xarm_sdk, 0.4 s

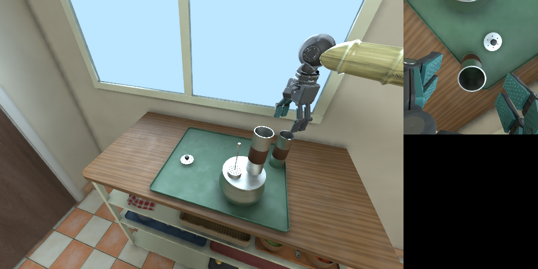R 697 -217 254, 0 1 -100, 91 42 0, 84. Base. Camera 135 13 602, 77 12 -62, 16 -99 0
arm.set_servo_cartesian([697.3, -216.9, 253.8, 179.8, -0.7, 115.1])
arm.set_gripper_position(638)
base.move(0.0, 0.0, 0.0)

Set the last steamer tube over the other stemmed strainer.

arm.set_servo_cartesian([721.5, -238.1, 205.0, 179.5, -0.1, 115.2])
base.move(0.1, 0.0, 0.0)
